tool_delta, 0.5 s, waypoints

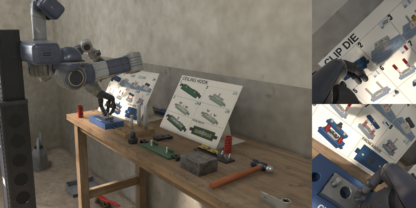R -261 457 1804, 7 100 3, 82 -7 57, 5, tips 15 34 124, 23 50 126, 6 59 126, -10 43 57, -22 42 51. L -303 322 2099, 0 100 0, -83 0 -56, 58, tips 15 -9 124, 24 -80 125, 6 -84 125, -10 -40 66, -22 -39 60. Base. Camera 526, 0 22 98, 100 0 0

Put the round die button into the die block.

R469513438500500500519t500493500i501516500m500508500r500497507l500497506 L619483495501499499482t500490500i500507500m500510500r500500501l500500500 B500500500
